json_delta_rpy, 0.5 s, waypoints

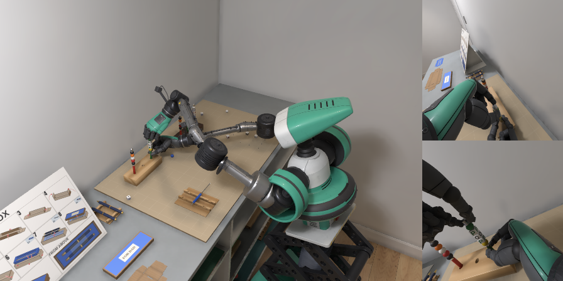R 719 260 75, 17 91 -37, 98 -18 1, 0, tips 15 37 124, 16 56 125, 6 45 63, -10 43 56, -22 42 51. L 716 265 171, 40 1 -92, 2 -100 0, 5, tips 15 -32 124, 16 -61 126, 6 -44 74, -10 -40 66, -21 -39 59. Base. Camera -311 1120 1092, 51 -63 -58, -78 -63 1

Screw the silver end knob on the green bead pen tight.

{"right": {"position": {"x": -0.1, "y": 0.1, "z": -0.1}, "thumb": {"thumb_x": 1.5, "thumb_y": 17.4, "thumb_z": -6.2}, "index": {"index_x": 2.9, "index_y": -17.5, "index_z": -7.5}, "ring": {"ring_x": -0.1, "ring_y": 0.3, "ring_z": 0.0}, "little": {"little_x": 0.5, "little_y": -0.5, "little_z": 0.2}}, "left": {"position": {"x": 0.3, "y": 0.3, "z": -0.4}, "rotation": {"roll": -0.3, "pitch": 0.4, "yaw": -19.9}, "grip": 0.01, "thumb": {"thumb_x": 0.1, "thumb_y": -4.5, "thumb_z": -0.7}, "index": {"index_x": 1.0, "index_y": 8.2, "index_z": -1.3}, "middle": {"middle_x": -0.1, "middle_y": -0.2, "middle_z": -0.5}, "ring": {"ring_x": 0.0, "ring_y": 0.0, "ring_z": -1.0}, "little": {"little_x": 0.7, "little_y": -0.5, "little_z": -0.8}}}
